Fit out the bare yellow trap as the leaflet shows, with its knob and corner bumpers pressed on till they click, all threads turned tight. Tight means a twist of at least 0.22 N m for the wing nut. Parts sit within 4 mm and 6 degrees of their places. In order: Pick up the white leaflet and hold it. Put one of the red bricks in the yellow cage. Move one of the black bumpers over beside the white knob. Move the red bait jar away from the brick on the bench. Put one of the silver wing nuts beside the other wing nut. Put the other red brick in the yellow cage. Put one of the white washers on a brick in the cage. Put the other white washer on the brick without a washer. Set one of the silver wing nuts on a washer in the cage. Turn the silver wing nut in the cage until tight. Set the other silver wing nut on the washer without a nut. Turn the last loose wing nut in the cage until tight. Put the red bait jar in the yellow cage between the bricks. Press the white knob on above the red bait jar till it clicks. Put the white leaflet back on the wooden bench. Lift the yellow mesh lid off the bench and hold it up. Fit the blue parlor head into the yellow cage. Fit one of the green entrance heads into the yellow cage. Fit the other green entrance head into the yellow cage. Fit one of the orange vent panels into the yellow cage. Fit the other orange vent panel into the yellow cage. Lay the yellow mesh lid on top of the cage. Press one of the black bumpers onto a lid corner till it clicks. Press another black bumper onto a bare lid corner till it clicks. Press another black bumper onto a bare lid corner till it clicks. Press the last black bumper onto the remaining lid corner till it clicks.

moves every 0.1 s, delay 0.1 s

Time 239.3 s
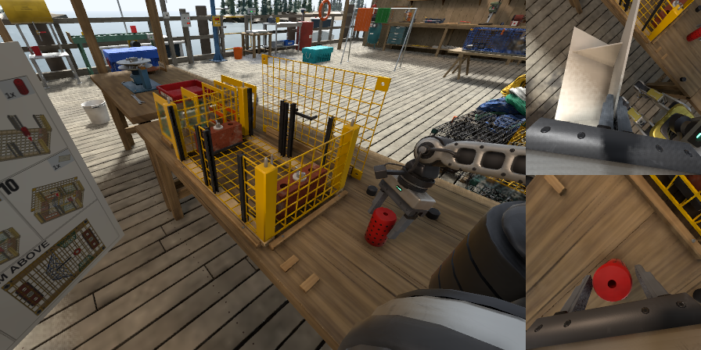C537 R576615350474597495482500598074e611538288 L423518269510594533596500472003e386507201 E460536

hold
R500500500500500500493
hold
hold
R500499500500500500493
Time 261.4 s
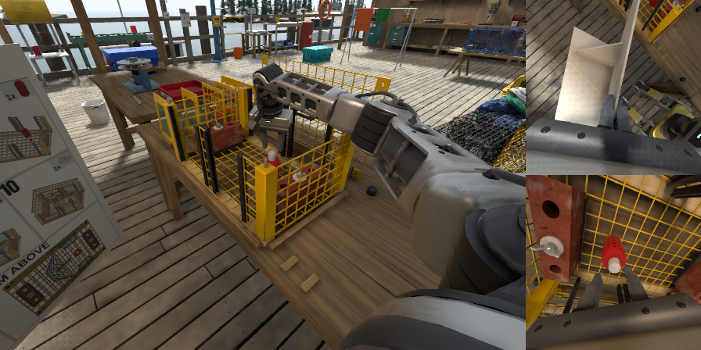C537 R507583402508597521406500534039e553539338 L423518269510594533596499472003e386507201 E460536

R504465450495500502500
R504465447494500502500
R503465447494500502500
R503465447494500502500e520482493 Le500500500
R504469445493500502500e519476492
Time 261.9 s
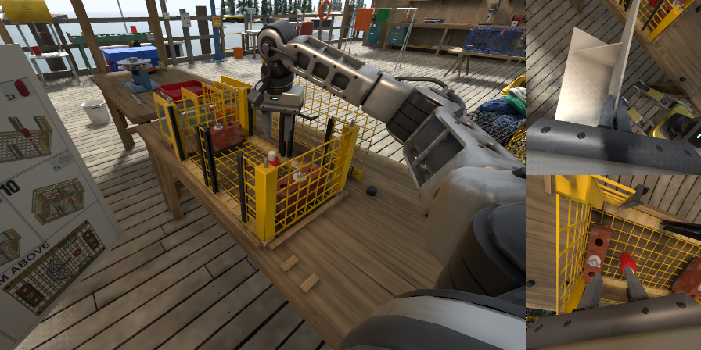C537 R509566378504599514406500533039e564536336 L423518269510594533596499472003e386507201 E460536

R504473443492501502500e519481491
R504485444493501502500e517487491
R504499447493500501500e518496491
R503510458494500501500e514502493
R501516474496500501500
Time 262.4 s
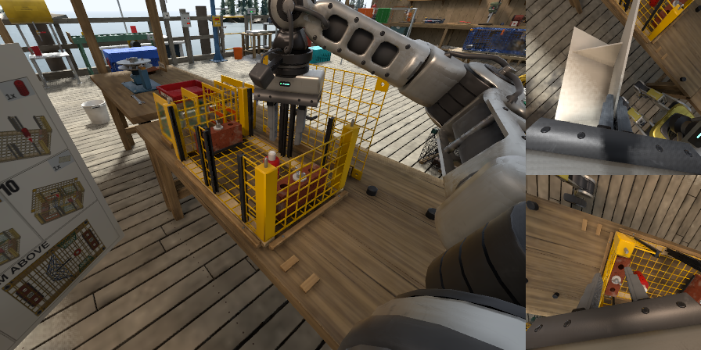C537 R511555349501600503406500534039e575528331 L423518269510594533596499472003e386507201 E460536

R500514487
hold
R500501499499500500500
hold
hold
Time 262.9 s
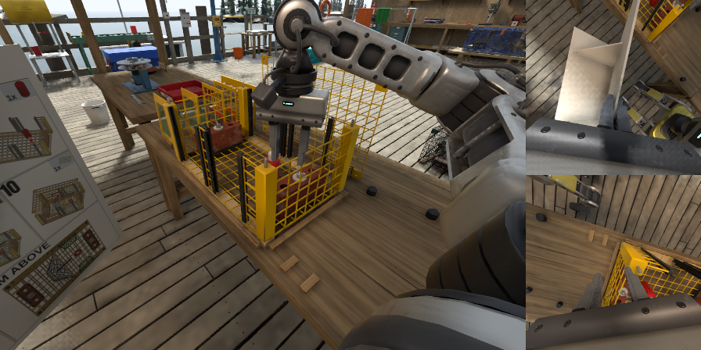C537 R511560342501600499406501534039e578529329 L423518269510594533596500472003e386507201 E460536

R500498500 L500497500
R500493500e500492500 L500491500e500492500
R500485500e501484500 L500484500e500484500
R500478500e500478500 L501478500e500478500
R500474500e499477500 L500474499e501476501
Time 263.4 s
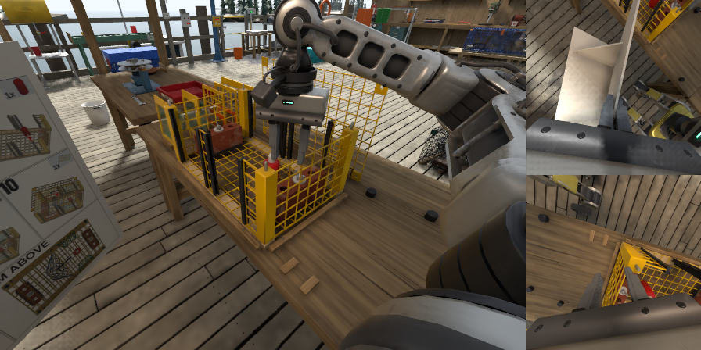C537 R511559342501600499406501534039e577528329 L423518269510594533596500472003e386506201 E460536

R500475500e499477500 L500474500e501476501
R500477500e500478500 L500476500e501477500
R500479500e500480500 L500478500e500479500
R500479500e500480500 L500478500e500479500
R500480500e501479500 L500480500e500479500
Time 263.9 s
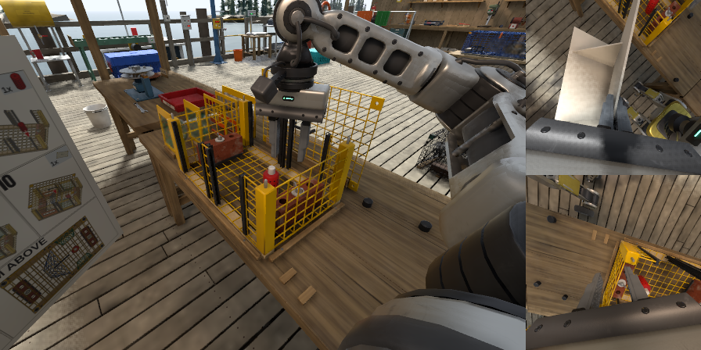C537 R511558342501600499406501534039e577528330 L423516269510594533596500472003e387505201 E460536

R500480500e501479500 L500479500e500479499
R501480500e501480500 L500479499e500479500
R501481500e501480499 L500480499e500480499
R500486500e502482499 L500485500e499483498
R500493500e501489499 L500492500e499490499
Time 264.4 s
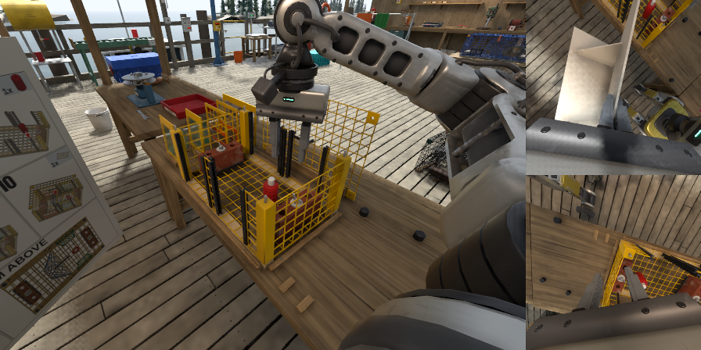C537 R511558342500600499406501534039e577528329 L423517269510594533596500472003e387506201 E460536

hold
hold
hold
hold
hold
B505500499
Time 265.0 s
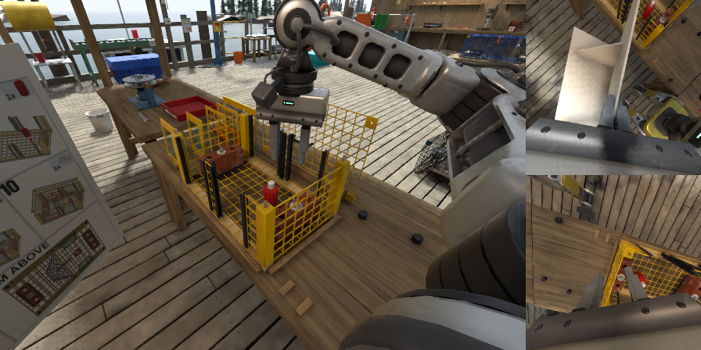C537 R511560342501600499406501534039e578529329 L423518269510594533596499472003e386507201 E460536

B514500498
B527500497
B538500495
B548500494
B556500493
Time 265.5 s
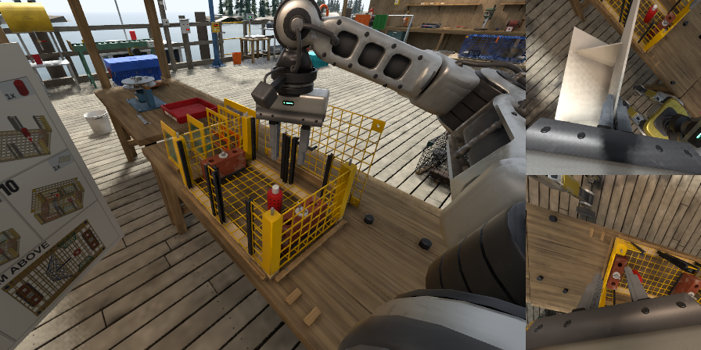C536 R511559342500600499406501534039e577529329 L424518269510594533596500472003e386507201 E460536

R499500500 B561499492
B564499492
B565499492
B564500492
B559500492
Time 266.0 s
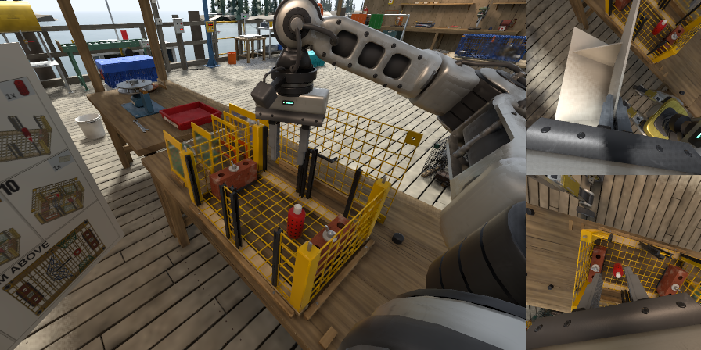C537 R511560342501600499406501534039e576529332 L424518269510594533596500472003e384507204 E460536

B553500493
B545500494
B535500496
B524500497
B512500498
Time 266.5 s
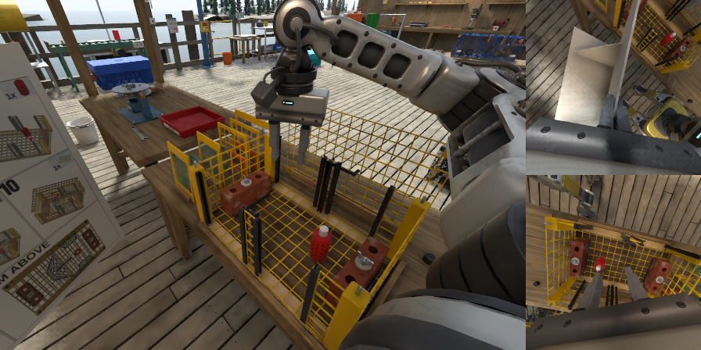C537 R511560342501600499406501534039e577529329 L424518269510594532596499472003e386507201 E460536

B503500498
B499500495
B499500491
B500500485
B501500480
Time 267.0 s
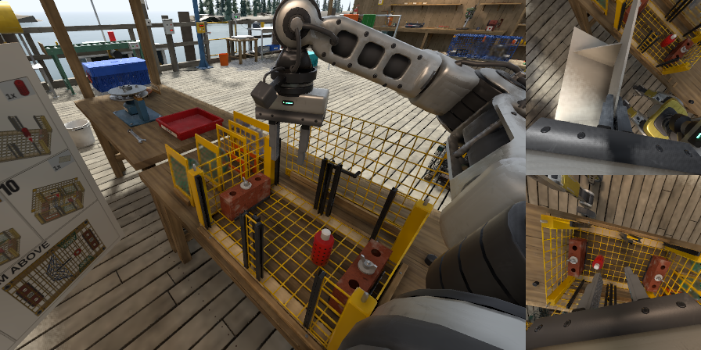C537 R511559342501600499406501534039e577529329 L424518269510594533596500472003e386507201 E460536

R501500500 B501500475
B500500470
R501500500 B500500465
B500500461
L500499501 B500500457
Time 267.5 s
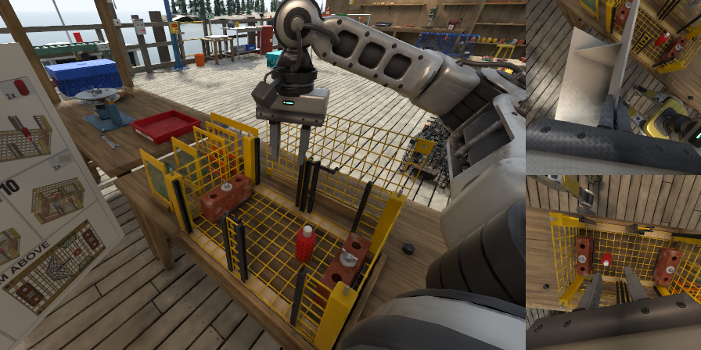C537 R511559342501600499406501534039e579529328 L424518269510594533596500472003e386507203 E460536

B500500452
B500500448
R501500500 B500500444
B500500441
L501499500 B500500437
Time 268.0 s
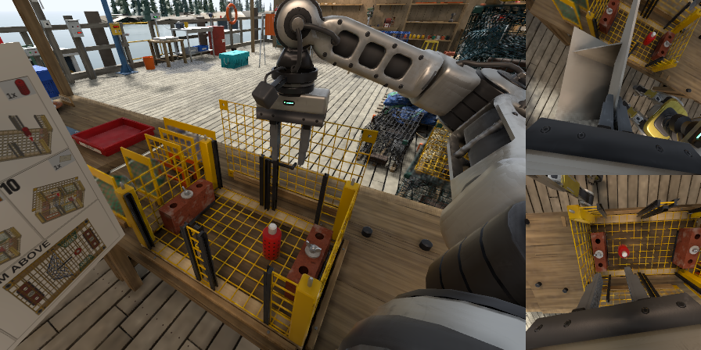C537 R512560342501600499406501534039e578529329 L423518269510594533596499472003e387507201 E460536

B500500433
B500500430
B499500428
B499500425
B500500422
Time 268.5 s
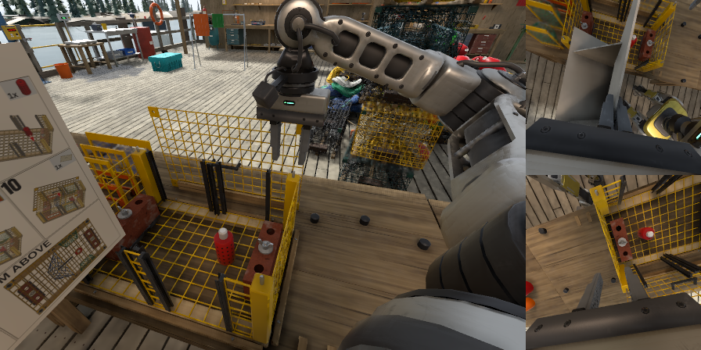C537 R512560342501600499406501534039e578529329 L424518269510594533596499472003e387507201 E460536

R501500500 B500500420
B500500419
B500500417
B500500415
B500500414
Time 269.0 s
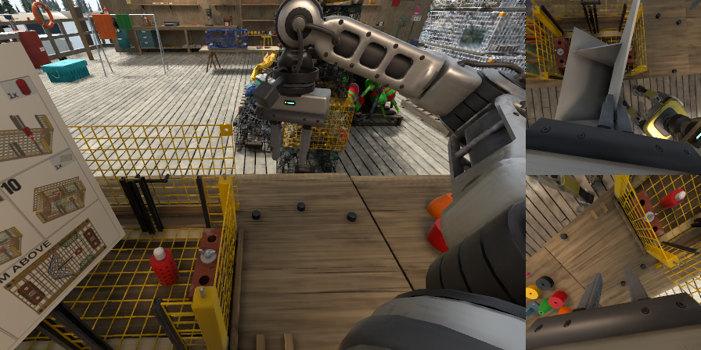C537 R512560342500600499406501534039e578529329 L424518269510594533596499472003e387507201 E460536

B500500414
B499500414
B499500414
B500500413
B500500414
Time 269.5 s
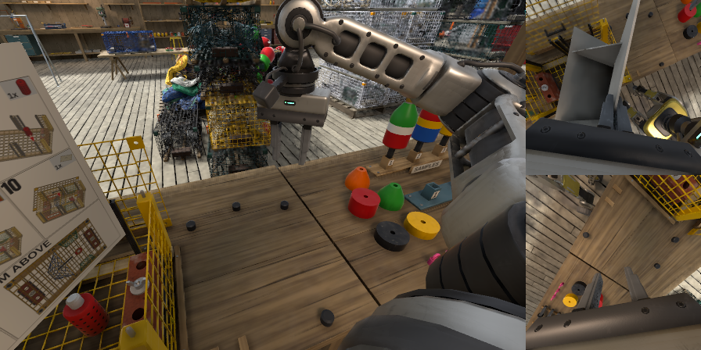C537 R512560342500600499406501534039e578529329 L424518269510594533596499472003e387507201 E460536

B500500415
B500500416
B500500417
B500500418
B500500420
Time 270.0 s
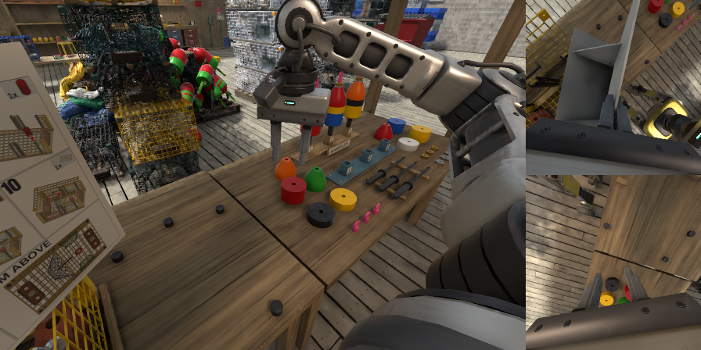C537 R512560342500600499406501534039e578529329 L424518269510594533596499472003e387507201 E460536

B499500423
B499500425
B500500428
B500500431
B500500434
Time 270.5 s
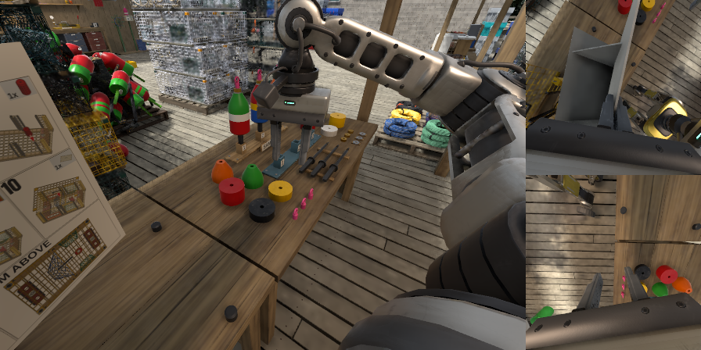C537 R512560342500600499406501534039e581529327 L424518269510594533596500472003e386507204 E460536

B500500437
B500500441
R499500500 B500500445
B500500448
B500500452
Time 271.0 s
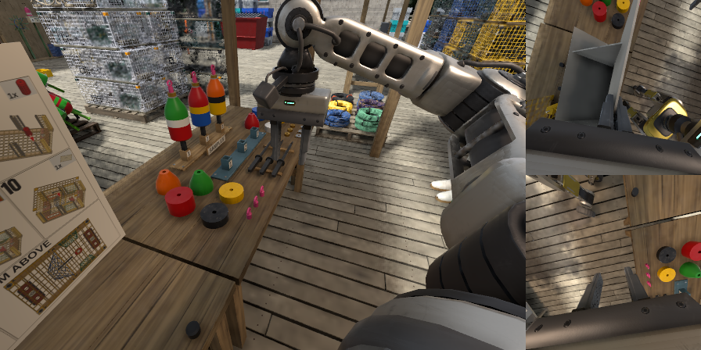C537 R512560342500600499406501534039e580529328 L424518269510594533596499472003e386507203 E460536

B500500457
B500500462
L499499499 B500500466
B500500471
B500500476
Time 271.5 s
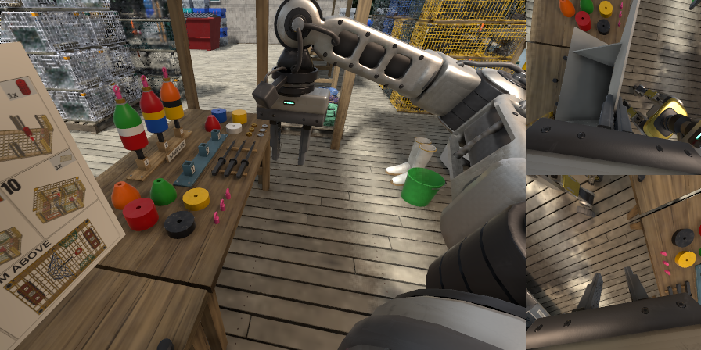C537 R512560342500600499406501534039e578529329 L424518269510594533596500472003e387507201 E460536

B499500480
R499500500 B499500485
L500499499 B500500490
hold
R499500500
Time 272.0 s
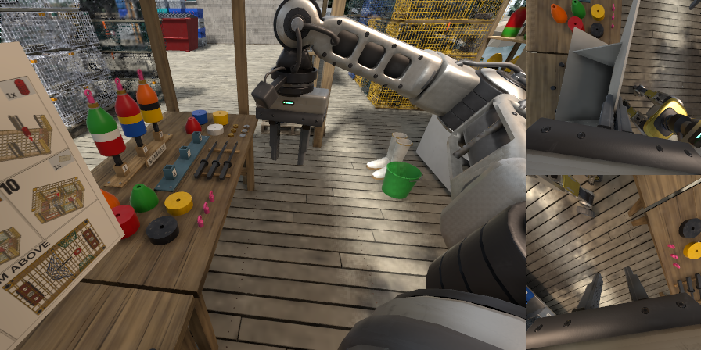C537 R511560342500600499406501534039e578529329 L423518269510594533596500472003e386507201 E460536

hold
hold
hold
hold
E509500
E531501
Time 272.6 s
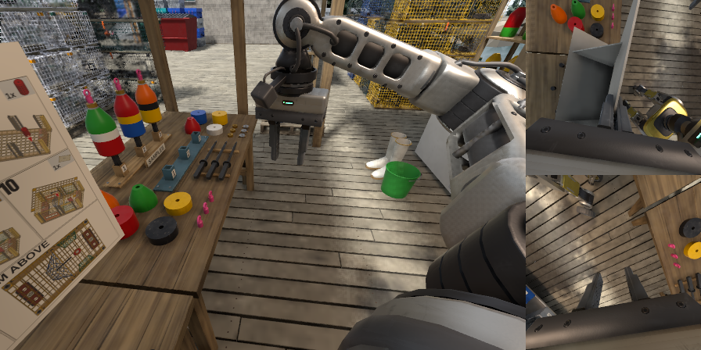C537 R511560342501600499406501534039e578529329 L423518269510594533596499472003e387507201 E460536

E561502
E593502
E621503
E642503
E654504
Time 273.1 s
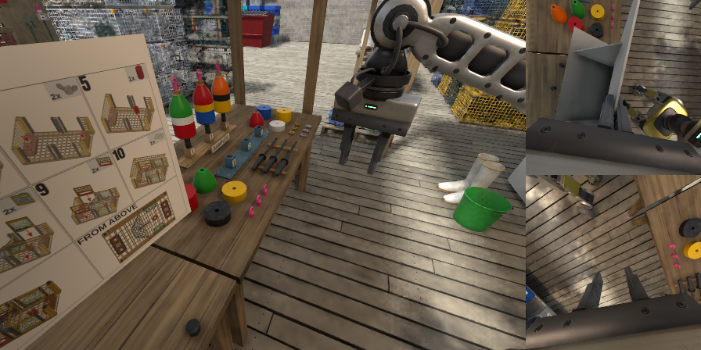C537 R557559327500600499428501569039e612529288 L447518297522594526576499435003e386507250 E484537

E656504
E648504
E630503
E603502
E570502
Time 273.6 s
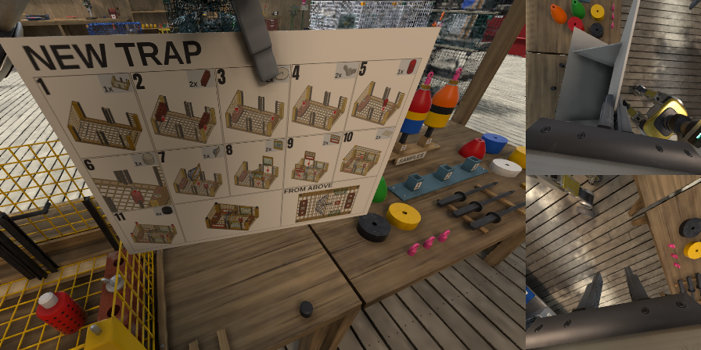C538 R611559257499600499498501600039e622528190 L512517313534594502508499400003e435506324 E529538

hold
hold
hold
hold
hold
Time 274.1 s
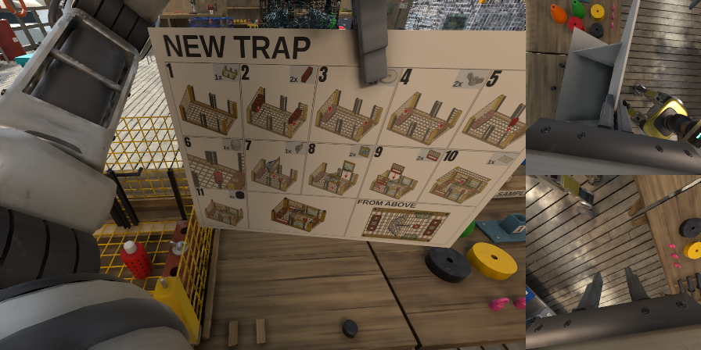C539 R615559236499600499517501599039e614528168 L527517310534594496490499401003e454506334 E540538

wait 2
L506501507501496500500
L513505514501493500500
L517517518500491500500
L517530519500490500500
L511545513500493500500
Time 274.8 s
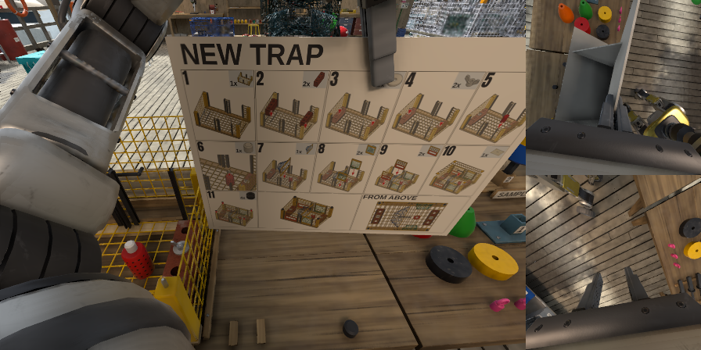C539 R615559236499600499517501599039e614528168 L532520315534594499498500400003e456508335 E540538

L504555504
L499560500
L498560500
L499560500e490524503
L500560499e492522502
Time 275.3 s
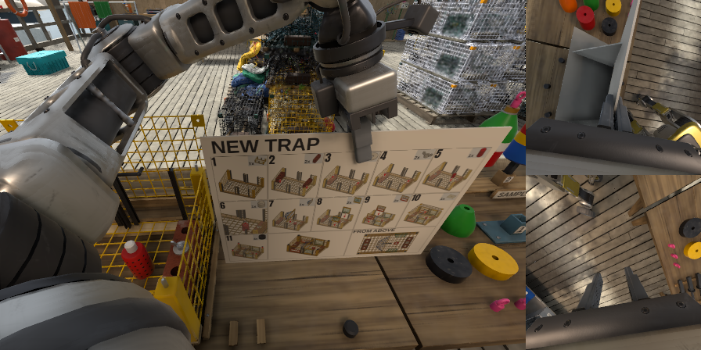C539 R615559236499600499517501599039e614528168 L535550318535594502504500400003e451522338 E540538

L499558499e494521501
L499555500
L499545500
L499534500
L500524500
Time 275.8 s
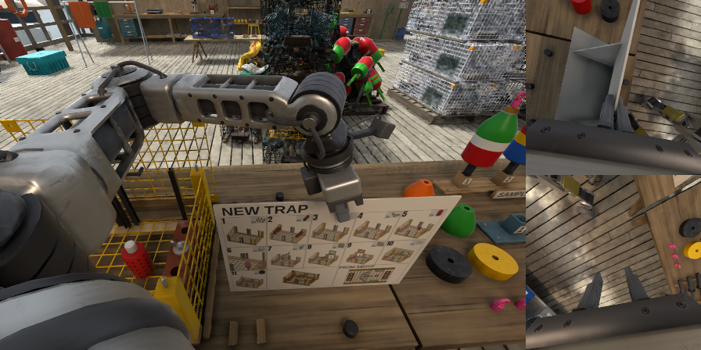C539 R615559236499600499517501599039e614528168 L535580318535594501504500400003e447534339 E540538

L500517500
L500514500
L500512500500500500510
L500508500500500500506
hold
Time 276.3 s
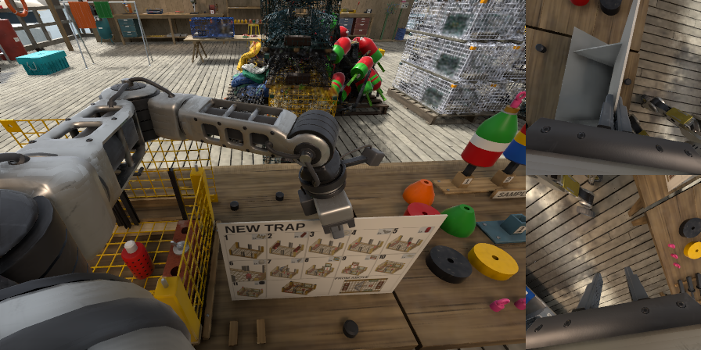C539 R615559236499600499517501599039e614528168 L535591318535594501504500400013e447539339 E540538

hold
L499500501500500500505
L499501509
L499503519500500500506
L499505524
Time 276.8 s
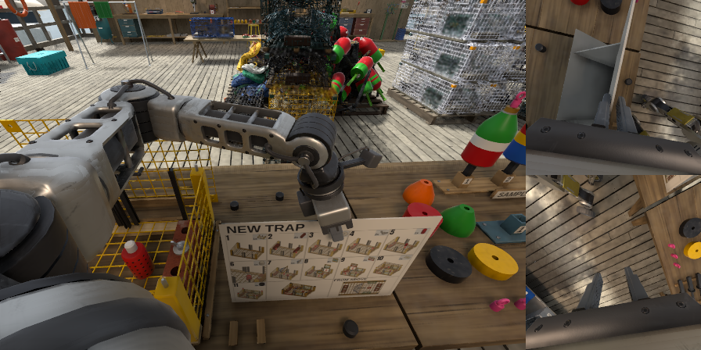C539 R615559236499600499517501599039e614528168 L535592320535594501505500400012e446539338 E540538

L499505525500500501505
L499505525
L499505525500500500507
L499506525
L499507525501500500505
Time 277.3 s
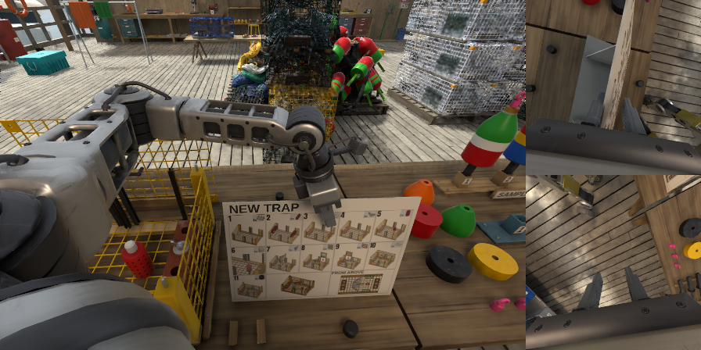C539 R615559236499600499517501599039e614528168 L534595334534594501504500400031e444540338 E540538

L498507524
L498508524500499500506
L499509524
L499510523500500500504
L499509521
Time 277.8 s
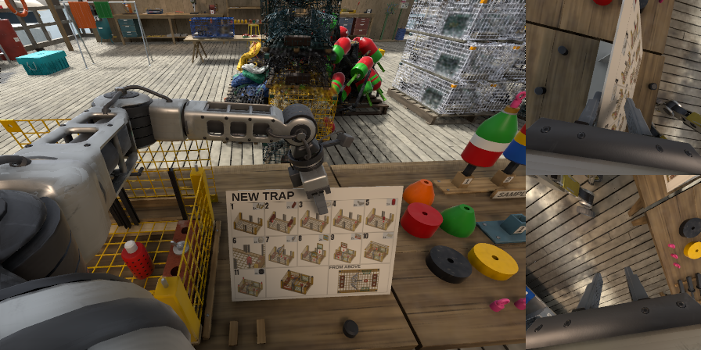C539 R615559236499600499517501599039e614528168 L534599346534594501505500400042e444542338 E540538

L499508518
L500505511
hold
hold
hold
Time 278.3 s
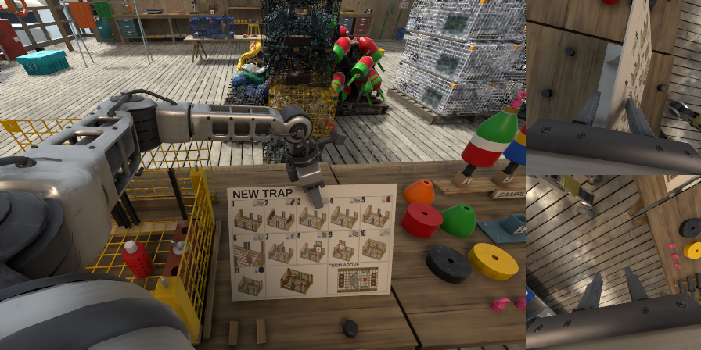C539 R615559236499600499517501599039e614528168 L533602354534594501505500400046e445543338 E540538

L500490500e499491501
L500478500e499488501
L500469500
L500466500
L500471500
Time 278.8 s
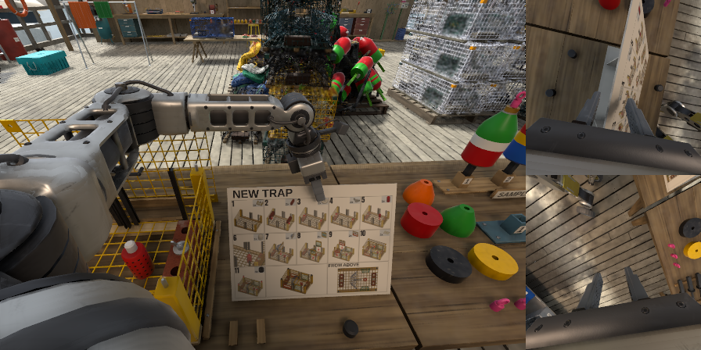C539 R615559236499600499517501599039e614528168 L533592354534594502505500400046e444538338 E540538

L500479500
L500489500
hold
hold
hold
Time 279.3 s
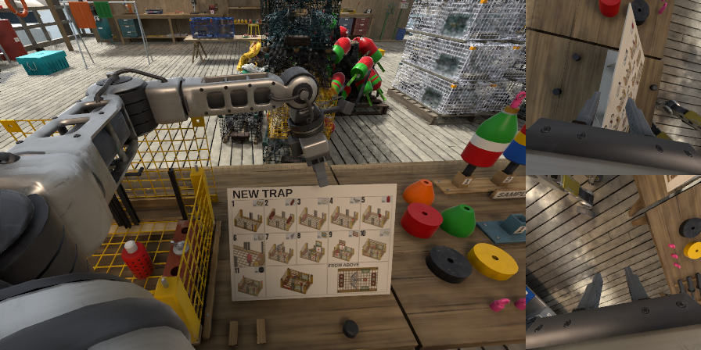C539 R615559236499600499517501599039e614528168 L533585354534594502505500400046e444536338 E540538

B499500498
B498500492
B495500484
B492500475
R500500499 B490500466
B488501458
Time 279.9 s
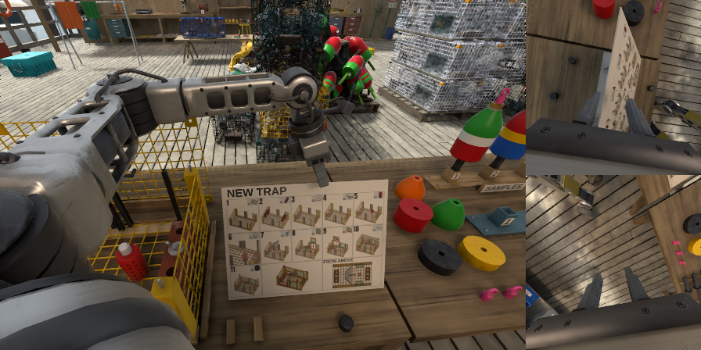C539 R615559236499600499517501599039e614528168 L533585354534594501505500400046e444536338 E540538

R500500499 L501500500 B485501451
B483501444
L501499499 B481501438
B480501433
R500500500 B478501428
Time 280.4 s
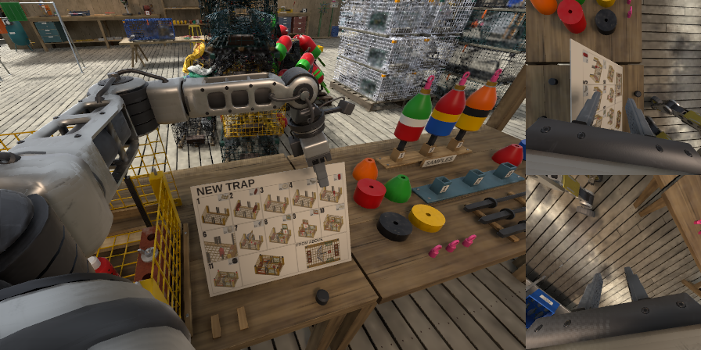C539 R615559236499600499517501599039e613528168 L534585354534594501505500400046e444536338 E540538

R500500499 B477502424
B476502421
B476502419
L500500500 B476502418
B476502418
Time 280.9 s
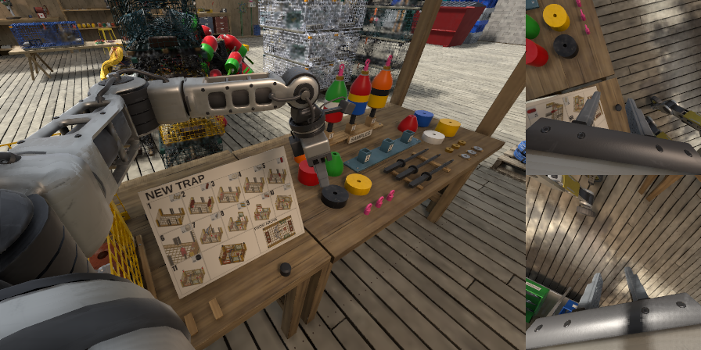C539 R615559235499600499517501599039e611528163 L534585354534594501505500400046e447536339 E540538

B476502419
B476501421
B477501423
B478502427
B479502431
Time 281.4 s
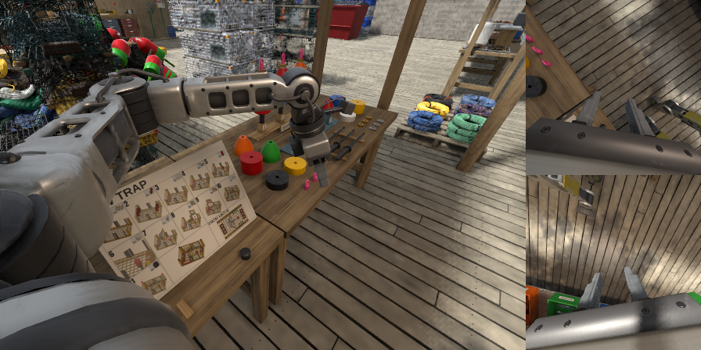C539 R615559235499600499517501599039e611528164 L534585354534594501505500400046e447536339 E540538

B481501436
B483501442
L500500500 B485501449
B487500457
R499500501 B489500464
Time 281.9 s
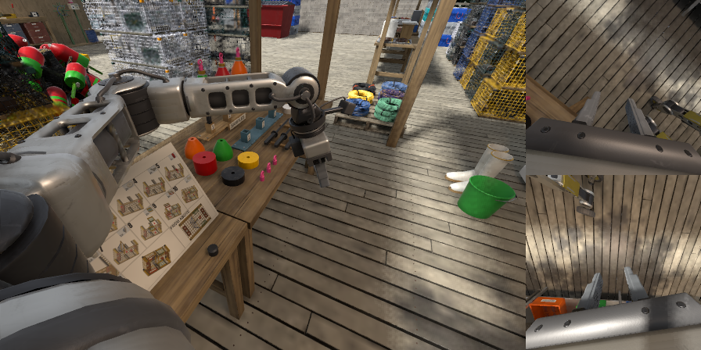C539 R615559236499600499517501599039e613528168 L534585354534594502505500400046e445536338 E540538

R500500501 B491500472
L499500501 B494500481
R500500501 B497500490
R500500502 L499501501 B497500499
B491500509
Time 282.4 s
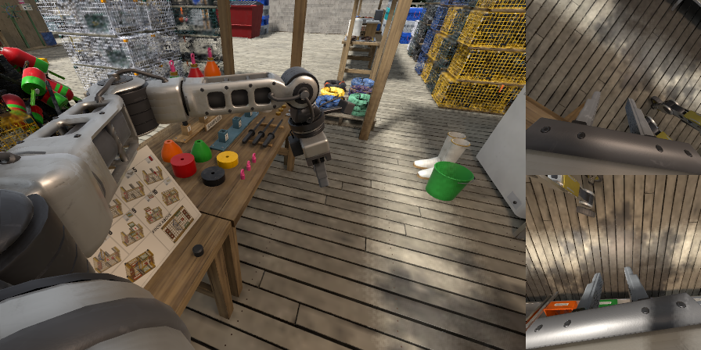C539 R615559236499600499517501599039e614528168 L534584354534594502505500400046e444536338 E540538

B480500520
B467499531
R498499499 L497498499 B456498542
B448498550
B442497556
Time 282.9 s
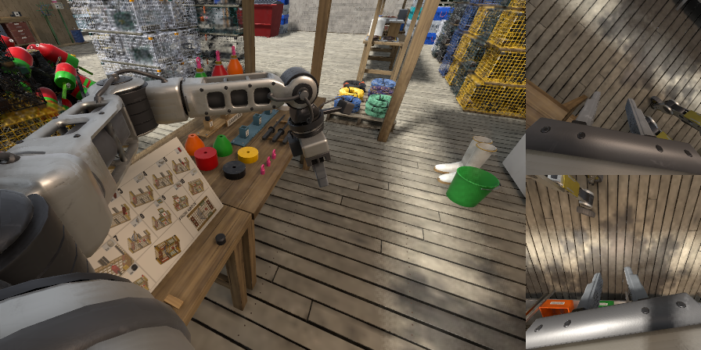C539 R614559236499600499517501599039e613528169 L533585354534594501505500400046e439536335 E540538

B438497561
R500500500 B435496564
B434496564
B436496562
B441497558
